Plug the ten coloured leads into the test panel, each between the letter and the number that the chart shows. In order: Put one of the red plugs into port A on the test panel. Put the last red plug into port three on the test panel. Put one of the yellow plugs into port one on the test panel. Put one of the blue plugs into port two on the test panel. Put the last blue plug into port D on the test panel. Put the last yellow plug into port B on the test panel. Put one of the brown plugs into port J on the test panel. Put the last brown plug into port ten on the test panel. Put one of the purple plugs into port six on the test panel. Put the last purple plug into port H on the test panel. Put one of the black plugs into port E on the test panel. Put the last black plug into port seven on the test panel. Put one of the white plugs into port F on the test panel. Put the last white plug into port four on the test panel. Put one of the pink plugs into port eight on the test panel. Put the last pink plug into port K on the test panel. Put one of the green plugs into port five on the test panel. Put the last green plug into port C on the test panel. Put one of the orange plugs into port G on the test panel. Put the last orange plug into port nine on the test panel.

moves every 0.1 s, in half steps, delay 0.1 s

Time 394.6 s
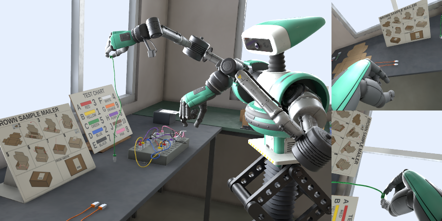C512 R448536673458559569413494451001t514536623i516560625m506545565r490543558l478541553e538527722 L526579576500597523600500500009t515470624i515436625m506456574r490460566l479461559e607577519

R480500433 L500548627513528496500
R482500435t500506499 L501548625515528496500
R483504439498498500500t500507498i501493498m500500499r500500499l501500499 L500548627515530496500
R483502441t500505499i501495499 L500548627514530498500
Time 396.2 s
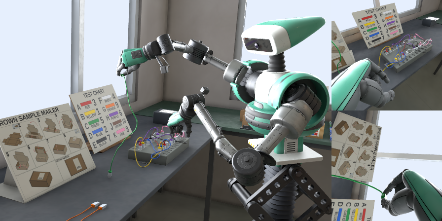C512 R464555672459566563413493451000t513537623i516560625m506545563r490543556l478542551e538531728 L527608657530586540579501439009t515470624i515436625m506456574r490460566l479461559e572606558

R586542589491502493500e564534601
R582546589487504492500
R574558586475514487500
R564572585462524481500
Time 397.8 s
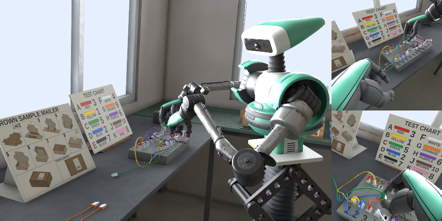C512 R510621730483589457405498532001t514536624i516560625m506544564r490542557l478542552e620568768 L527609657530586541580501439009t515470624i515436625m506456574r490460566l479461559e572606558

R521568529477516507500t501509497i501491497m500501499r500500499e532510486
R509550511492506503500t501510497i501490497l500500499e505512495
R502528500t501512496i502488496r500501499e494504501
R498510500500500500500t502507498i501492498m500500499e496502501
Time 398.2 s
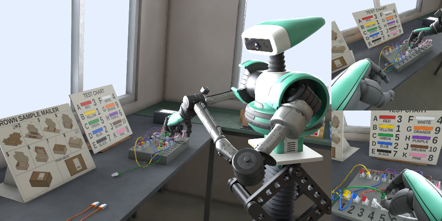C512 R513633735476581446409499541001t513537624i516560625m507545563r490542557l478542551e628571765 L526608657530587541579501439009t515470624i515436625m506456574r490460566l479461559e572606558

R500502500t502505499i501494499m500499500
Rm500499501r500500501l501500501
Ri501493498
Rt502506498m500500502r500499501
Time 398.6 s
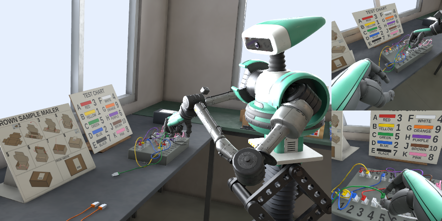C512 R513634735476581446409499541001t514536624i516560626m507544564r490543557l478541551e628571765 L527609657530586541579501439009t515470624i515436625m506456574r490460566l479461559e572606558

hold
hold
hold
hold
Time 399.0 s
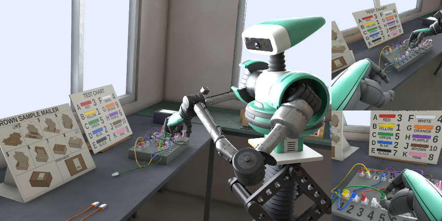C512 R513634735476581446409499541001t515536624i516560625m507544565r490542557l479541552e628571765 L526609657530586541579501439009t515470624i515436625m506456574r490460566l479461559e572606558

hold
hold
hold
hold
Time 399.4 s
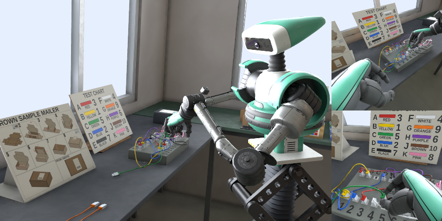C512 R513634735476581446409499541001t515536624i516560625m507544565r490542557l479541552e628571765 L526609657530586541579501439009t515470624i515436625m506456574r490460566l479461559e572606558

hold
hold
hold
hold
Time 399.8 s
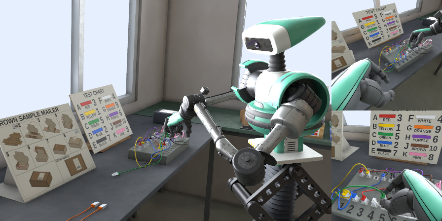C512 R513634735476581446409499541001t515536624i516560625m507544565r490542557l479541552e628571765 L526609657530586541579501439009t515470624i515436625m506456574r490460566l479461559e572606558

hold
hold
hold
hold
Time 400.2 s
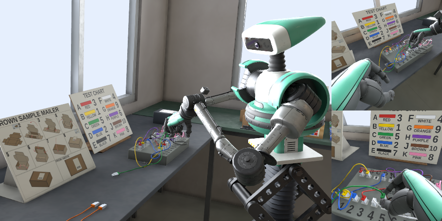C512 R513634735476581446409499541001t515536624i516560625m507544565r490542557l479541552e628571765 L526609657530586541579501439009t515470624i515436625m506456574r490460566l479461559e572606558

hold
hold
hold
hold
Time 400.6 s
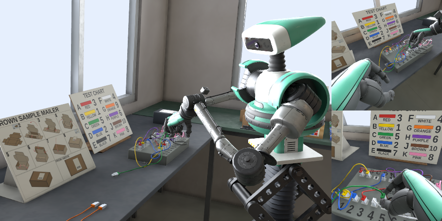C512 R513634735476581446409499541001t515536624i516560625m507544565r490542557l479541552e628571765 L526609657530586541579501439009t515470624i515436625m506456574r490460566l479461559e572606558

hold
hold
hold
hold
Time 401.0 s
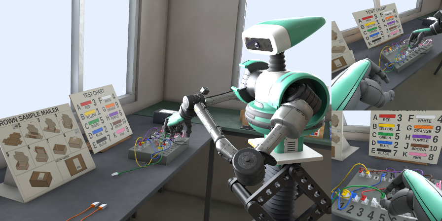C512 R513634735476581446409499541001t515536624i516560625m507544565r490542557l479541552e628571765 L526609657530586541579501439009t515470624i515436625m506456574r490460566l479461559e572606558

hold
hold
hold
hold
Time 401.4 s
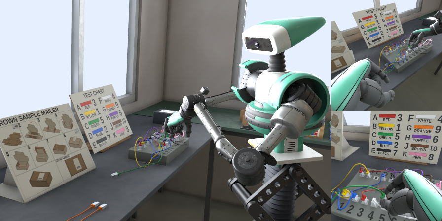C512 R513634735476581446409499541001t515536624i516560625m507544565r490542557l479541552e628571765 L526609657530586541579501439009t515470624i515436625m506456574r490460566l479461559e572606558

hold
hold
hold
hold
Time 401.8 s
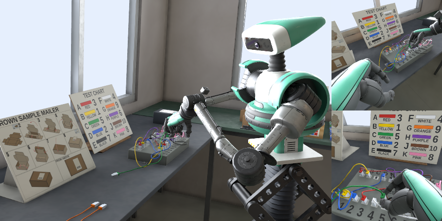C512 R513634735476581446409499541001t515536624i516560625m507544565r490542557l479541552e628571765 L526609657530586541579501439009t515470624i515436625m506456574r490460566l479461559e572606558

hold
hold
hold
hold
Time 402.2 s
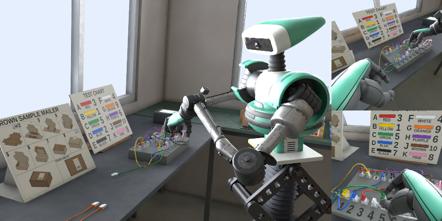C512 R513634735476581446409499541001t515536624i516560625m507544565r490542557l479541552e628571765 L526609657530586541579501439009t515470624i515436625m506456574r490460566l479461559e572606558

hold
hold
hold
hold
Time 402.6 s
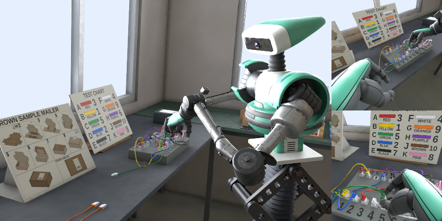C512 R513634735476581446409499541001t515536624i516560625m507544565r490542557l479541552e628571765 L526609657530586541579501439009t515470624i515436625m506456574r490460566l479461559e572606558

R504504497504498500500
R509510495508496503500
R509516495508496503500
R506516497
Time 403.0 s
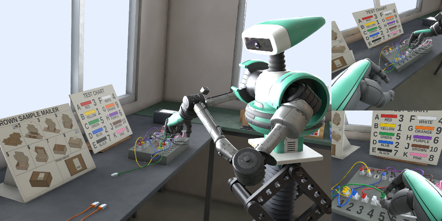C512 R514635734476582449408497539001t515536624i516560625m507544565r490542557l479541552e629572765 L526609657530586541579501439009t515470624i515436625m506456574r490460566l479461559e572606558

R502510498
hold
hold
R500500500500500500500
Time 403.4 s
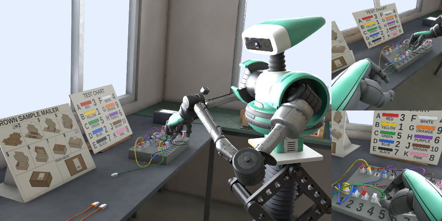C512 R515637734476583450408496539001t515536624i516560625m507544565r490542557l479541552e629572764 L526609657530586541579501439009t515470624i515436625m506456574r490460566l479461559e572606558

hold
hold
hold
hold
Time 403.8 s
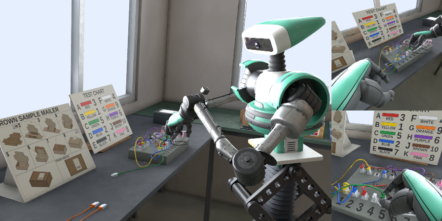C512 R515637734476583450408496539001t515536624i516560625m507544565r490542557l479541552e629572764 L527609657530586541579501439009t515470624i515436625m506456574r490460566l479461559e572606558

hold
R500504502502496500500
R502508502504494502500
R502510500
R502512500t500508498i501492498l500500501
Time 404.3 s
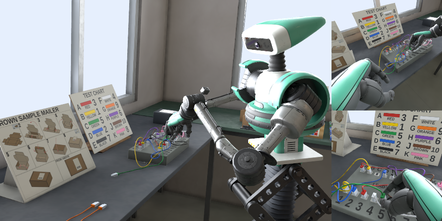C512 R515638734476584451407495537001t515536624i516560625m507544565r490542557l479541552e628572765 L527608657530586541579501439009t515470624i515436625m506456574r490460566l479461559e572606558

R500510502t501509497i502491497m500500499
R501508504t501510497i502489497r499501499l499500500
R503508506t501511497i502488496m500501498l500500499
R503508506t501513496i502487495
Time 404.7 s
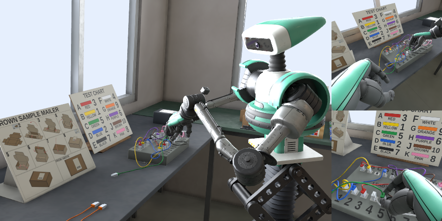C512 R515639735476584451407494536000t516537624i516560626m507544564r490542557l479541552e628572765 L527608657529586541579501439009t515470624i515436625m506456574r490460566l479461559e572606558

R503510506t501514496i502485495r500500499
R501510504t500514495
R502510502
R502510502
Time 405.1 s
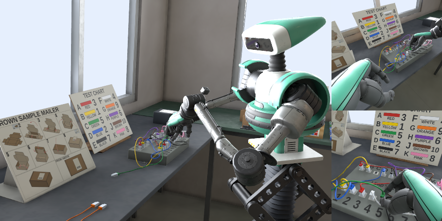C512 R515639736476584451407494536000t517537624i516560626m507545563r490543556l479541551e628571765 L527608657530586541579501439009t515470624i515436625m506456574r490460566l479461559e572606558

hold
hold
hold
R502508500
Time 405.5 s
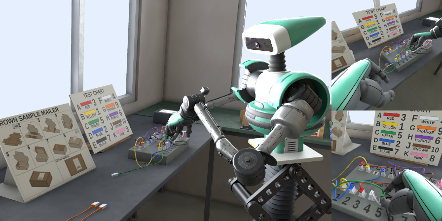C512 R515639736476584451407494536000t517538624i516560626m507545563r490543556l479541551e628571765 L527608657530586541579501439009t515470624i515436625m506456574r490460566l479461559e572606558

Rt500516494i502482493
Rt501525489i504474488l500500501
Rt502529487i506470485
R504512500
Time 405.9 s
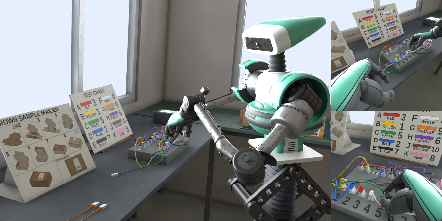C512 R515639736476584451407494536000t517538624i516559626m507545563r490543556l478541551e628571765 L527608657530586541579501439009t515470624i515436625m506456574r490460566l479461559e572606558

R504516500t502529486i505470485
R504520500
R504522499
R504526499
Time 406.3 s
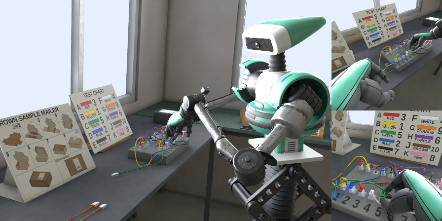C512 R515640736475583451407494536000t518539624i516560626m507545563r490543556l478541551e628571765 L527608657529586541579501439009t515470624i515436625m506456574r490460566l479461559e572606558

R504528500
R504530500
R502528498
R502528498
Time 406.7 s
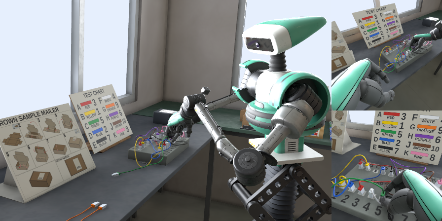C512 R515641736475584451407493536000t518539624i517560626m507546563r490543556l478541551e627571765 L527608656529586541579502439009t515470624i515436625m506456574r490460566l479461559e572606558

hold
hold
hold
hold
hold
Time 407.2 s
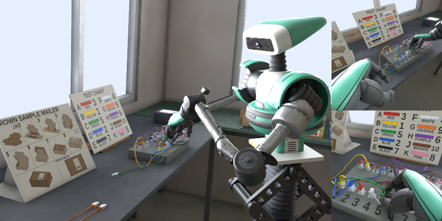C512 R515642736475584451407493536000t519539623i517560626m507546562r490543556l478541551e627572765 L527608656529587541579502439009t515470624i515436625m506456574r490460566l479461559e573606558

hold
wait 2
R502524500l500501500
R500512500t500524489i504473487m500499501r500500501l500500501
R500502498t498510496i502486495m500498504r500500503l501498502
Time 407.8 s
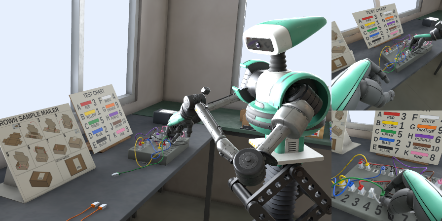C512 R516642736475584451407493536000t519539623i517560626m507546563r490543556l478542551e627571765 L527608656529587541579502439009t515470624i515436625m506456574r490460566l479461559e572606558

R498500498t497495500i499500499m500499506r500498507l501497506
Rt497491501i498504500m500499507r500498508l500498508
R500502498t497491501i498505500m500500506l500499507
R502500500t497493501m499500505r500499503l500501505
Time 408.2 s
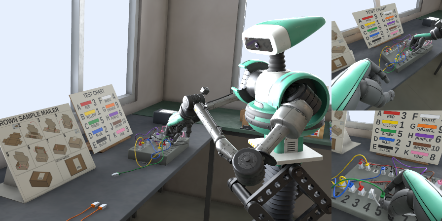C512 R515641736476584451407494536005t516533624i515562625m507544568r490541564l479539557e627571765 L526608657530586541579501439009t515470624i515436625m506456574r490460566l479461559e572606558

R502488502t498495500i500501500m499500505r500500502l500500504e506490501
R503472508m499501506l500501503e510482501
R506446513t498498500m500501507e516470498 Le498500500
R510426517t499499500m500500503l500500499e523464493
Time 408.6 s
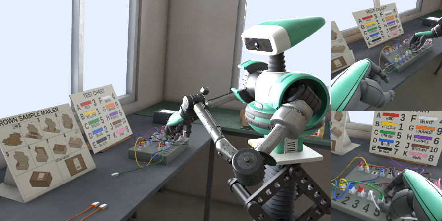C512 R516637737476584451407495536011t515528624i515565626m506544575r490541566l479539562e629569765 L526609657530586541579501439009t515470624i515436625m506456574r490460566l479461559e572606558

R508420513m500500499e525470491
R505424509500498500500t501502500e521482491
R502438502t501503500l500500499e517492492
R500458500m500499499
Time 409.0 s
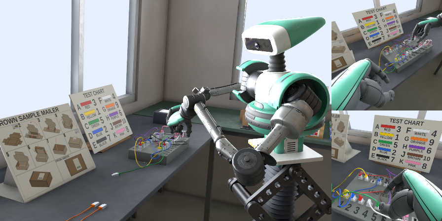C512 R517621740476584451407495536011t514528624i515564625m506544576r490541566l479539561e634563763 L527608657530586541579501439009t515470624i515436625m506456574r490460566l479461559e572606558

R500478500
hold
hold
hold
hold
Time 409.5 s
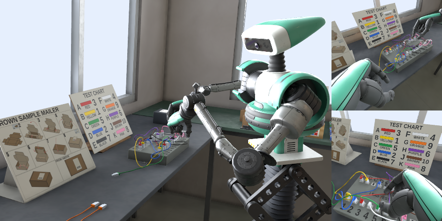C512 R517617739476584450407495536008t515530624i515564625m506543575r490541566l479539560e635563763 L526608657530586541579501439009t515470624i515436625m506456574r490460566l479461559e572606558

hold
R498500502
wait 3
B500500497
B500500486
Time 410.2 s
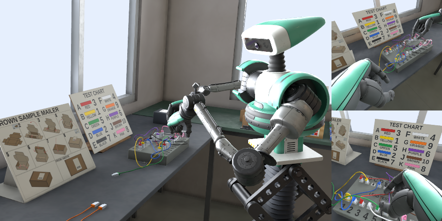C512 R517617740476584450407495536008t515530624i515564625m506543575r490541566l479539560e635563763 L526608657530586541579501439009t515470624i515436625m506456574r490460566l479461559e572606558

B500499472
B500499457
B501499444
B501499434
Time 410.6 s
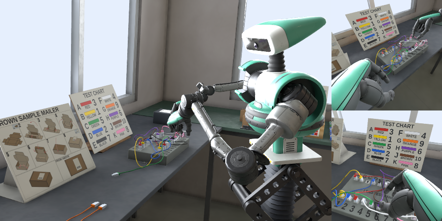C512 R524617747473584452409495542008t515530624i515564625m506543575r490541566l479539560e643563762 L527608663532586538575501434009t515470624i515436625m506456574r490460566l479461559e566606562

B501499427
B500499423
B501499423
B501499427
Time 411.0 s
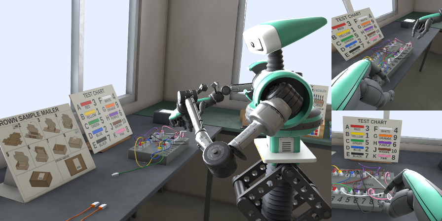C512 R546617764464584458420495559008t515530624i515564625m506543575r490541566l479539560e665563755 L532609682539586531560501420009t515470624i515436625m506456574r490460566l479461559e550606574

B501499433
B500499443
B500499456
B500499470
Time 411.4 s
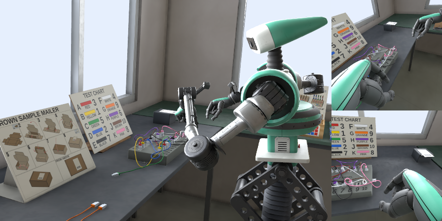C512 R569617776457583466432495573008t515530624i515564625m506543575r490541566l479539560e685563744 L541609698545586523544501410009t515470624i515436625m506456574r490460566l479461559e537606589

B500500485
hold
hold
hold
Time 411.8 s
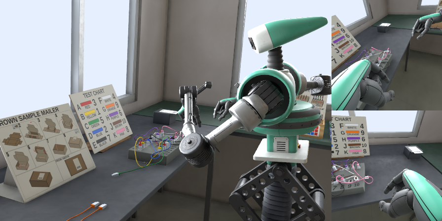C512 R577617779455583468437495577008t515530624i515564625m506543575r490541566l479539560e690563741 L544609702546587520539501408009t515470624i515436625m506456574r490460566l479461559e534606594

hold
hold
L485504492497498508500
L464510479494494517500
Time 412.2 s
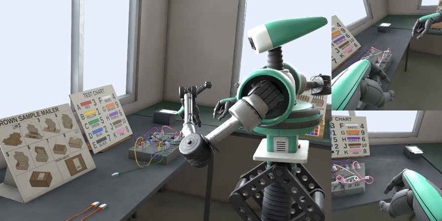C512 R577617779455584468437495577008t515530624i515564625m506543575r490541566l479539560e690563741 L544608702546587521539501408009t515470624i515436625m506456574r490460566l479461559e534606594

L438520464488488531500
L419530454483486540500
L402538447478484548500
L394542445475482553500
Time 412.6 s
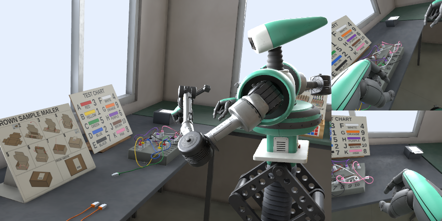C512 R576617779455584468436495577008t515530624i515564625m506543575r490541566l479539560e690563741 L534612697531593517544502410009t515470624i515436625m506456574r490460566l479461559e532603588

L390546442473480555500
L390546442469480553500
L388548442467480552500
L388548444467480552500
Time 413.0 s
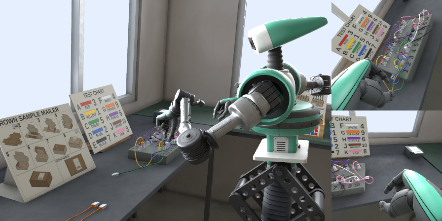C512 R577617779455584468436495577008t515530624i515564625m506543575r490541566l479539560e690563741 L508622683490599498555504417009t515470624i515436625m506456574r490460566l479461559e531598581

L388550442466480550500
L388550444464480548500
L388552444462480548500
L390552446462482546500e493498521
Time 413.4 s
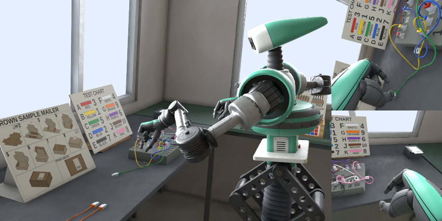C512 R577617779455584468436495577008t515530624i515564625m506543575r490541566l479539560e690563741 L488631671463589474564504423009t515470624i515436625m506456574r490460566l479461559e530597580

L405552454467484538500
L426548465474488531500
L458548481484494518500
L483544492
